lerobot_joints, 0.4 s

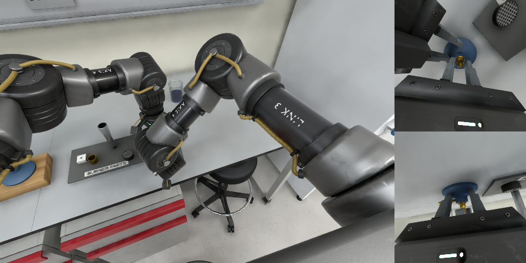R joints 98 -10 -128 105 -67 -45 -156, 548 -5 26, 71 7 -70, -9 100 0, 40. L joints 97 -7 -111 63 -73 16 104, 579 -3 62, 0 0 -100, 84 54 0, 24. Torso joints 780. Camera 126 -22 577, 65 -18 -73, -27 -96 0
{"right_j1.pos": 97.7, "right_j2.pos": -10.1, "right_j3.pos": -128.4, "right_j4.pos": 105.3, "right_j5.pos": -66.5, "right_j6.pos": -45.3, "right_j7.pos": -155.7, "right_grip.pos": 37, "left_j1.pos": 96.8, "left_j2.pos": -7.2, "left_j3.pos": -111.1, "left_j4.pos": 62.6, "left_j5.pos": -73.4, "left_j6.pos": 15.8, "left_j7.pos": 103.8, "left_grip.pos": 22, "t1.pos": 779.6}

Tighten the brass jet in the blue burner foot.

{"right_j1.pos": 97.7, "right_j2.pos": -10.1, "right_j3.pos": -128.4, "right_j4.pos": 105.0, "right_j5.pos": -66.5, "right_j6.pos": -44.9, "right_j7.pos": -156.1, "right_grip.pos": 37, "left_j1.pos": 97.5, "left_j2.pos": -7.3, "left_j3.pos": -112.2, "left_j4.pos": 63.0, "left_j5.pos": -72.5, "left_j6.pos": 16.7, "left_j7.pos": 106.3, "left_grip.pos": 0, "t1.pos": 778.2}
